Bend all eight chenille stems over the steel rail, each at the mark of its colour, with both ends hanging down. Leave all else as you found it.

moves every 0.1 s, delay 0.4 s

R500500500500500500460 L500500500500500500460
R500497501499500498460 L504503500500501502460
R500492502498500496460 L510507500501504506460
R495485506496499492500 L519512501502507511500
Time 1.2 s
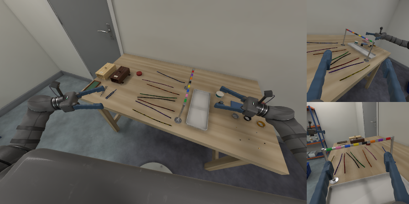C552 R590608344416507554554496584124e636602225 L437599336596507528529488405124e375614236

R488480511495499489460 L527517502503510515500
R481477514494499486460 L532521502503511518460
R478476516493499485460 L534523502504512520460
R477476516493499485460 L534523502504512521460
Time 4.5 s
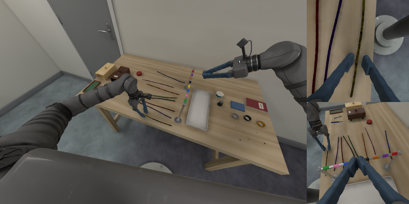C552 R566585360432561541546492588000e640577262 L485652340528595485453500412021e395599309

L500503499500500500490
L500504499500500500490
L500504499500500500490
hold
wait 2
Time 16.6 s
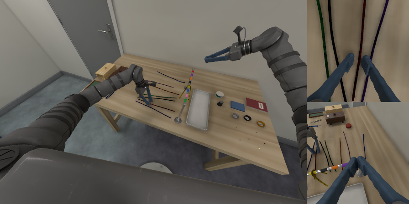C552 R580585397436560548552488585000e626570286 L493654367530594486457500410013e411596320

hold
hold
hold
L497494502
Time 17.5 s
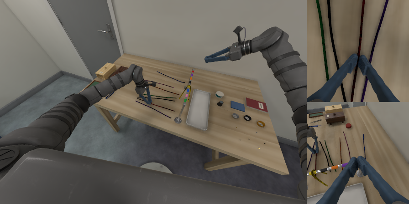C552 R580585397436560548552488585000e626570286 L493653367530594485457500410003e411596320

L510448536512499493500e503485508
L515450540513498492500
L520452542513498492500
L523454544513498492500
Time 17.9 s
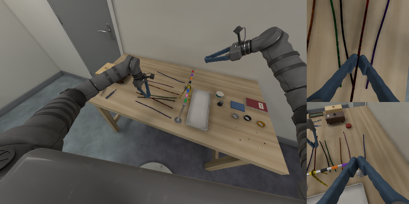C552 R580585397436560548552488585000e626570286 L492640373533594490458505410003e409590323

L526457545514498492500
L528460545514498491500
L530462546514498491500
L531463547514498491500e531492510
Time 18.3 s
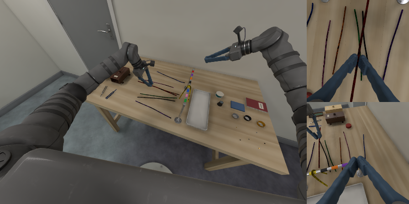C552 R580585397436560548552488585000e626570286 L497623386541591504460522411003e412585326

L533465548514498492500e535492510
L533468547514498492500
L530473541512498493500
L525480532510499494500
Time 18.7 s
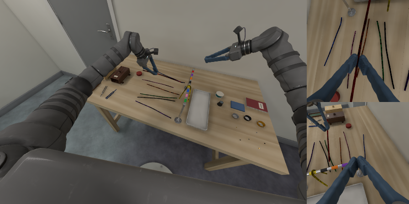C552 R580585397436560548552488585000e626570286 L506610402550585518465539415003e419580330

L516487520
L508495510
hold
hold
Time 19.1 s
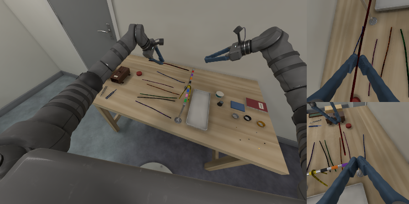C552 R580585397436560548552488585000e626570286 L517599417557577530470553421003e431576334

L500500500501499500500
hold
hold
hold
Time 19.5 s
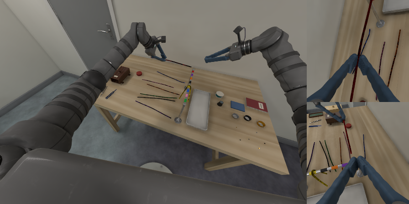C552 R580585397436560548552488585000e626570286 L520597420558574533472557423003e435575334

hold
hold
L512501498
L525501494500499501500
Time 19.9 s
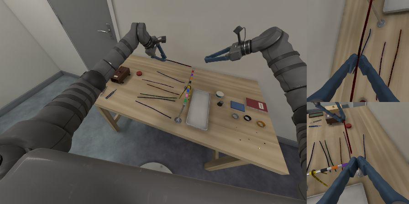C552 R580585397436560548552488585000e626570286 L520597420558574534472558423003e435575334

L542501488
L552501482e532502500
L557504479
R500502501 L558508477e532501498
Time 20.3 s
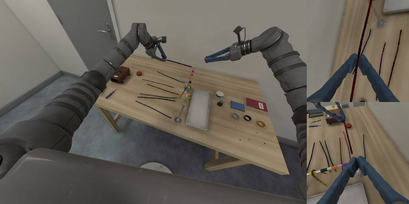C552 R580585397436560548552488585000e626570286 L521597420558574534473557423003e435575334

R499511501 L557514477e531501497
R498523501 L554519478
R497538501 L548523480
R497548501 L540524484500500499500e523505495
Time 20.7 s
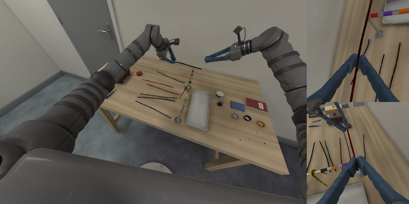C552 R580585397436560548552488585000e626570286 L539598414557574535473557423003e445575334

R497552501501500501500 L526519490498500494500e509510495
R498550500502500503500 L514513495496500488500
R498541500503500506500 L504509498493500483500
R497531500503500507500 L501507499492500480500
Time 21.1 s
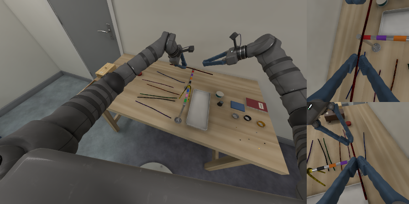C552 R580593397436560548551488585000e626573285 L556604407557575535472557423003e456576333

R496524502503500507500 L501507499492500478500
R494520503503500507500 L502507499492500477500
R491518504503500507500 L502507500492500477500
R490515504503501508500 L502506500491500477500
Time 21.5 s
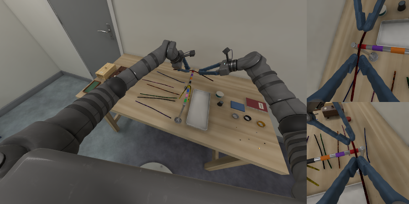C552 R579608397434557548552488585000e624582283 L561609405564570532479556420003e457581331

R489512504503501508500 L503506499491500478500
R490510504503500508500 L503506499491500478500
R490508504503500507500 L504506499492499478500
R489507504503500507500 L503505499492499477500
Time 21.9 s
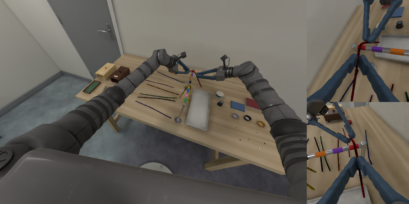C552 R577616398429549550553490584000e622588282 L562611405582552525494551414003e454591327

R489505504503500507500 L504505499492499477500
R488504504503500508500 L503504499492500478500
R490503504503500507500 L504504499492500481500
R491502504502500506500 L503503499494500484500
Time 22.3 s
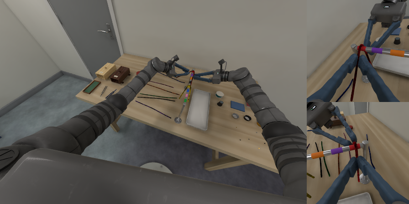C552 R574619400425541552554491584000e618593282 L563613404592534521504543410003e456599323

L502502499496499490500
R498500501 L501501499498499494500
R505499498 L501500499498500496500
R513498495 L502501499498500494500
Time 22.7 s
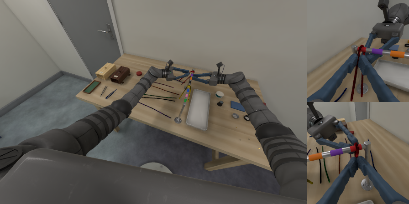C552 R570620401422532553554493584000e615597283 L564614404598510518515530406003e461604318

R524498491e509500492 L502500500497500493500
R529497488 L502501500497500492500
R524498491
R513498495
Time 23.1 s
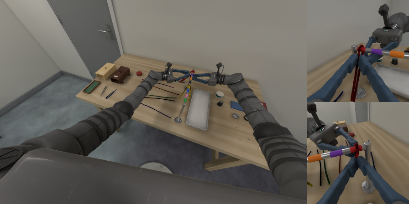C552 R569620401421530554554494584000e613598283 L565615404598503519517526405003e463605317

hold
hold
hold
hold
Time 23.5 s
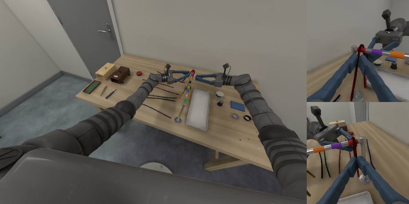C552 R577620398421530554555494584000e616598281 L565615403598496519519522404003e466604317

hold
L500500499500500500517
hold
hold
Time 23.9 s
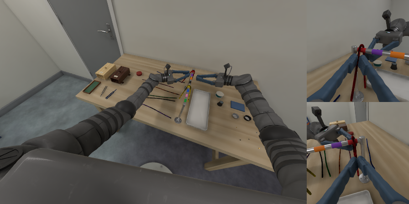C552 R578619398421530554554494584000e617597280 L565615404598495519519521404003e466604317

hold
hold
hold
hold
hold
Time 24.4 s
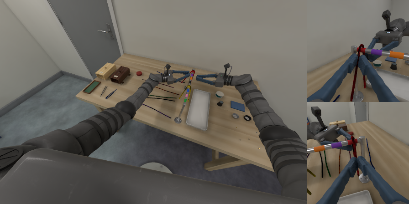C552 R578619398421530554554494584000e617597280 L565615403598495519519521404007e466604317

hold
R500499499 L498500501
R504496497500500498500 L490501502500501504500
R508491494499500496500 L479502502500503508500
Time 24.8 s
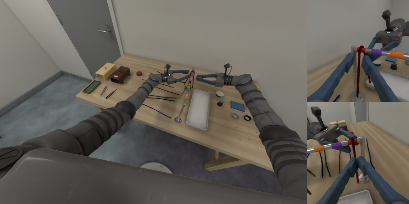C552 R578619398421530554554494584000e617597280 L565615403598495519519521404020e466604317

R508482491498500494500 L466504498500505514500
R507474489497500493500 L457507492499507518500e454508504
R504468489496500492500 L451510484499507521500e447509502
R502466489496499491500 L450512479500508522500
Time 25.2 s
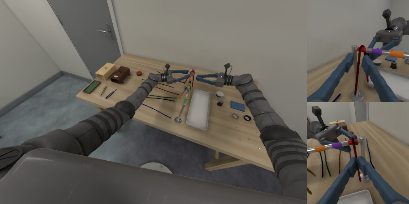C552 R579619397422531554554493584000e617597280 L564615404598497518518522404020e465604317

R500465489496499491500 L450513475500508522500
R498465490496499491500 L451513473500508522500
R497465490496499491500 L452514471499508522500
R495465491496499491500 L453514470499508522500
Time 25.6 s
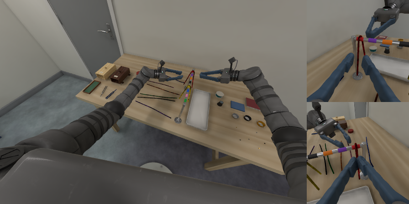C552 R581610394425539553554492584000e623593277 L549617401598518512507524403020e451607318

R494465491496499491500 L454515470499509522500
R493466492496500491500 L454515469499509522500
R492471495496500492500 L454516469499509522500e464481502
R491478497497500494500 L454516468499508523500e466481501
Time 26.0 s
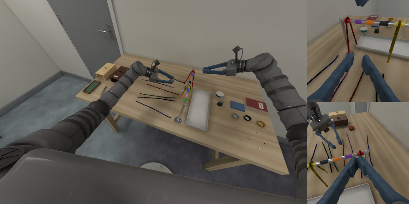C552 R580598391429550550552490585000e629585276 L533622392591542504493524403020e433606319

R493487499 L455517468499508523500
L456518467499508523500
L457520468499509522500
L457521468499509522500
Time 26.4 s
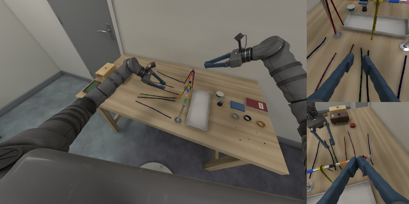C552 R578587388434559547551488585000e631576278 L518627382577563496479520404020e418601319

L459525468499509522500
L462527471499508522500
L470529477499507519500
L479526485499506516500
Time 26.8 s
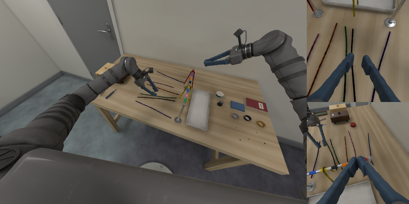C552 R577585388435560547551488585000e631573279 L503634371558581490466513407020e407595319

L489518492
L496509497500502505500
hold
L500501499
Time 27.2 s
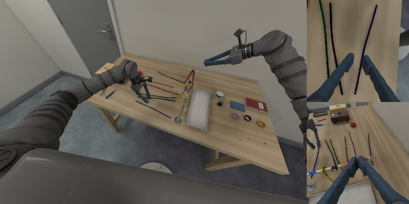C552 R577585388435560547551488585000e631573279 L491643362536592486457503410020e402590319

hold
hold
L500509499
L500517499
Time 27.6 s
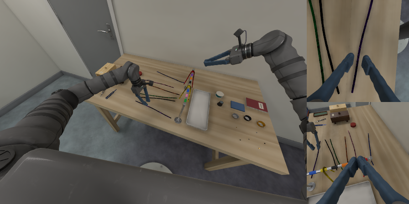C552 R577585388435560547551488585000e631573279 L489646360530594485454500411020e402589320

L500521499e504512495
L500518499
L500513500
L499509500
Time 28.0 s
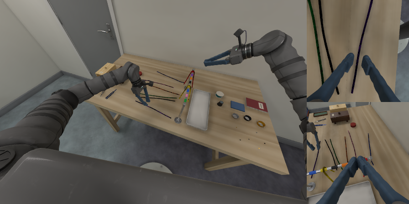C552 R577585388435560547551488585000e631573279 L489647360530594485454500411020e402589320

hold
L500503500
hold
hold
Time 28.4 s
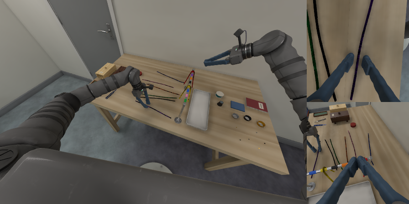C552 R577585388435560547551488585000e631573279 L489653360530594485454500411020e403592319

L500503500500500500490
L500504500500500500490
L500504500500500500490
hold
L500503500500500500489
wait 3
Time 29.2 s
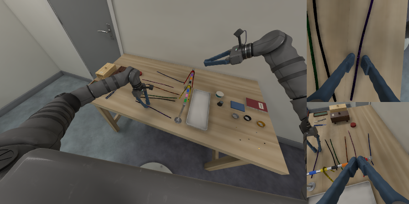C552 R577585388435560547551488585000e631573279 L489654360530594485454500411011e403593319

hold
hold
L498494502
L497484505
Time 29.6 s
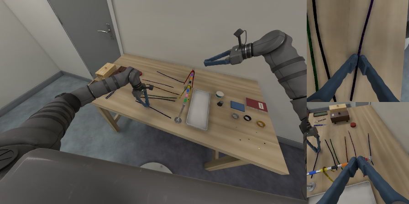C552 R577585388435560547551488585000e631573279 L489654360530594485454500411002e403593319

L497470510
L499460516501500499500
L503453523503499497500
L508449529505498496500
L513448534507498495500e510481513
L517450537507498494500
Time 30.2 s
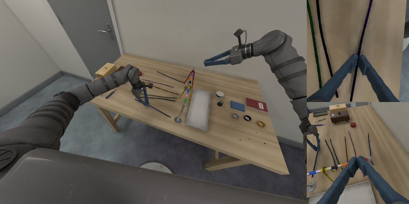C552 R577585388435560547551488585000e631573279 L488650361530594485454501411002e403590320

L520453540508498494500
L522455542508497494500
L525457543508497494500
L527459544508497494500
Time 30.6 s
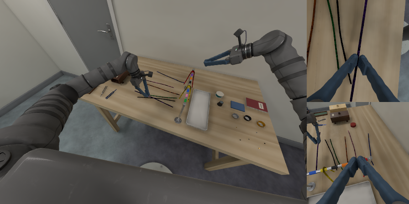C552 R577585388435560547551488585000e631573279 L490633370534594490456507411002e404583324

L529462545508497494500
L530464546508497494500
L531466547508497494500e539483513
L531468546508497494500e541483511
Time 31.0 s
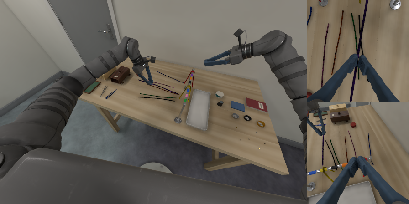C552 R577585388435560547551488585000e631573279 L497618384540592499459517410002e411576329

L528473540508498495500
L523479532507498496500
L515488520
L507495511
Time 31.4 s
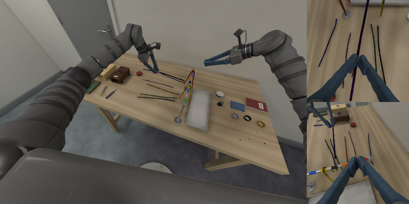C552 R577585388435560547551488585000e631573279 L507605399546588507463527411002e423569334

hold
hold
L500500500
hold
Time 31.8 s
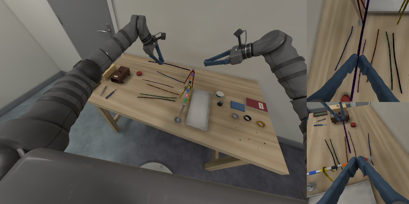C552 R577585388435560547551488585000e631573279 L515597411550585514466535413002e435564337

hold
L512501497501499502500
L525501493501499503500
L542501486501499503500
L551502481
L556505478
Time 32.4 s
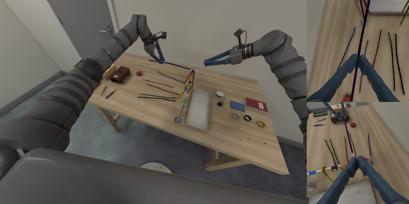C552 R577585388435560547551488585000e631573279 L516597412551585516467536413002e435564337

R500501500 L558508477e537508497
R499511500 L558514477
R499523501 L555520478
R497538501 L549524481
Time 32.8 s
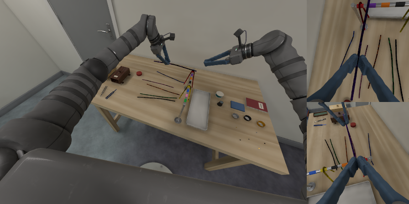C552 R577585388435560547551488585000e631573279 L527597408548586517467536413002e442563337

R497547501 L540523484500500499500
R497552501501500502500 L526518489499500494500
R499550500502500504500 L514512494496500489500
R499542500502500506500 L505508499494500484500
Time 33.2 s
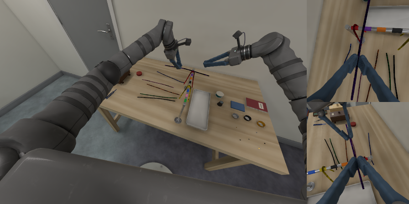C552 R576588388435560547551488585000e631574279 L547602400548586517467535413002e455566335

R498532501503500506500 L501507500493500481500
R495524502503500507500 L501507499492500480500
R493521503503500507500 L501506500492500479500
R490518504503500508500 L502506500492500479500
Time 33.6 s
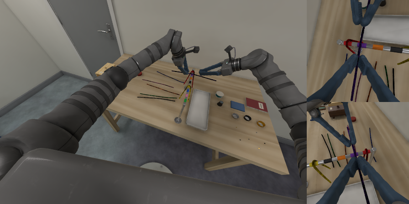C552 R575602388434559547551488585000e629582277 L557608396550585516468536412002e461571333

R489515505503500508500 L502506500492500479500
R489512504503500507500 L502506499492500480500e498531487
R490510504503501507500 L502506499492500480500
R490508504503501507500 L503505499492500480500
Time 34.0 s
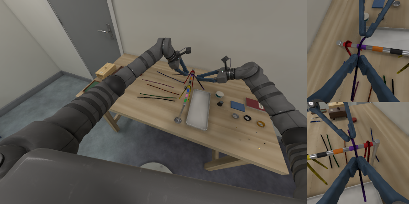C552 R574614389430552548551490585000e627590275 L558610396569572508476534409002e456580332

R489507504503500508500 L503505499492499480500
R487504505503500508500 L503505499492499479500
R488504505503500507500 L503505499493499480500
R488502505503500506500 L503504499493500482500
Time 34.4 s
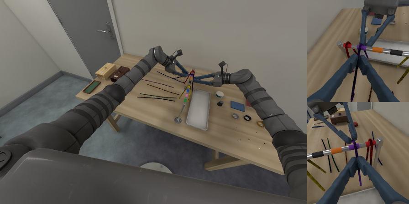C552 R571618390425544550552491585000e624595274 L559612395584554502483530406002e454590328

R491501504502500505500 L503503499495500485500
R494501502501500504500
L501501499498500495500
R505499498 L501501500498500496500
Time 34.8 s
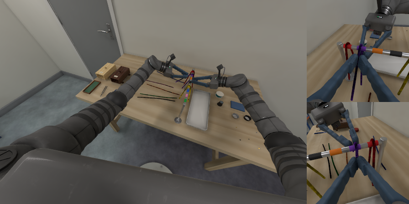C552 R567620392422535552553493585000e620600275 L560614395594533498490524403002e456597324

R514498495e504501494 L501501499497500494500
R524497491 L502501499497500493500
R529496488 L502501499497500493500
R523497491 L502500500498500494500
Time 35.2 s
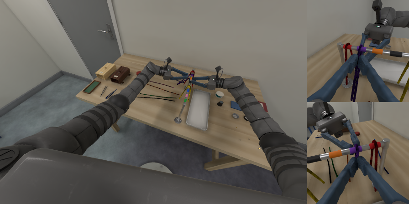C552 R564621393420530552553494584000e618602275 L560614395598520497493520402002e459599322

L501500500
hold
hold
hold
